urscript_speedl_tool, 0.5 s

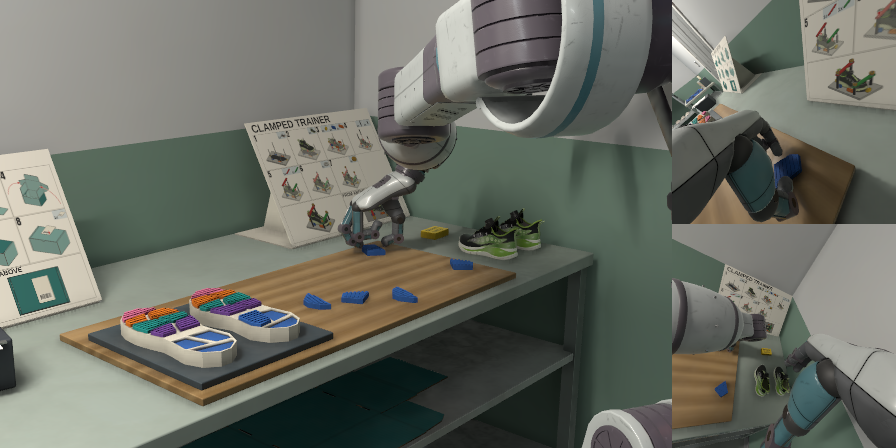R 389 206 1727, 0 100 0, -31 0 95, 119, tips 21 -14 152, 30 130 154, 6 130 155. L 81 514 1858, 0 100 -1, 96 0 28, 23, tips 24 -28 134, 25 -88 135, 9 -55 92. Base. Camera 539, 0 24 97, 100 0 0

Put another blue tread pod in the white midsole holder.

speedl(in_tool([0.000, 0.000, 0.000, 0.00, 0.00, 0.00]), a=5) # right
rq_move(0) # right
set_thumb([0.000, 0.000, 0.000]) # right
set_index([0.000, 0.000, 0.000]) # right
set_middle([0.000, 0.000, 0.000]) # right
speedl(in_tool([0.001, 0.000, 0.012, 0.00, 0.00, 0.00]), a=5) # left
rq_move(217) # left
set_thumb([0.000, -0.005, -0.001]) # left
set_index([0.000, 0.012, -0.001]) # left
set_middle([0.000, 0.000, 0.000]) # left
set_base([0.000, 0.000, 0.000])
